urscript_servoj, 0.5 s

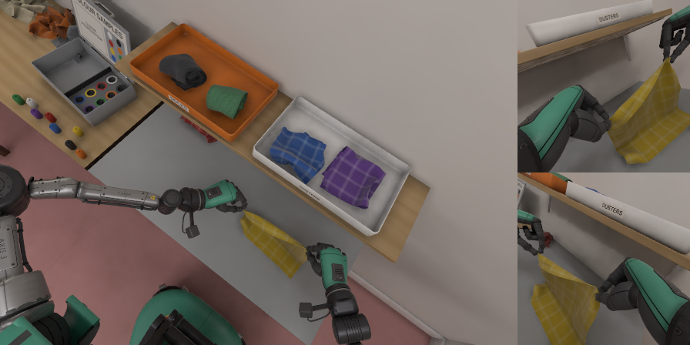R joints 55 63 -47 118 65 -40 29, 542 -122 208, 20 42 -89, 85 38 37, 0, tips 15 40 125, 17 51 125, 6 45 63, -10 43 56, -22 42 51. L joints 120 63 -131 119 0 -13 115, 537 110 165, 25 -49 -83, -85 30 -43, 0, tips 16 -40 123, 16 -55 124, 7 -45 63, -10 -43 56, -22 -42 51. Torso joints 220. Base. Camera 322 3 978, 38 15 -91, 58 -81 11
servoj([0.9598, 1.0998, -0.8243, 2.0645, 1.1394, -0.6950, 0.5068]) # right
rq_move(255) # right
set_thumb([0.015, 0.040, 0.125]) # right
set_index([0.017, 0.051, 0.125]) # right
set_middle([0.006, 0.045, 0.063]) # right
set_ring([-0.010, 0.043, 0.056]) # right
set_little([-0.022, 0.042, 0.051]) # right
servoj([2.0893, 1.0999, -2.2895, 2.0800, -0.0024, -0.2315, 2.0100]) # left
rq_move(255) # left
set_thumb([0.016, -0.040, 0.123]) # left
set_index([0.016, -0.055, 0.124]) # left
set_middle([0.007, -0.045, 0.063]) # left
set_ring([-0.010, -0.043, 0.056]) # left
set_little([-0.022, -0.042, 0.051]) # left
set_torso([0.220])
set_base([0.000, 0.000, 0.0000])

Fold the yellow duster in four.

servoj([0.9601, 1.1010, -0.8236, 2.0661, 1.1389, -0.6943, 0.5073]) # right
set_thumb([0.019, 0.072, 0.110]) # right
set_index([0.023, 0.021, 0.110]) # right
set_middle([0.006, 0.044, 0.063]) # right
set_ring([-0.011, 0.042, 0.057]) # right
servoj([1.8263, 1.1738, -1.9854, 2.0820, 0.3866, -0.2549, 1.5210]) # left
set_thumb([0.019, -0.063, 0.112]) # left
set_index([0.021, -0.030, 0.112]) # left
set_ring([-0.010, -0.043, 0.057]) # left
set_little([-0.021, -0.042, 0.052]) # left
set_base([0.000, 0.000, -0.0001])
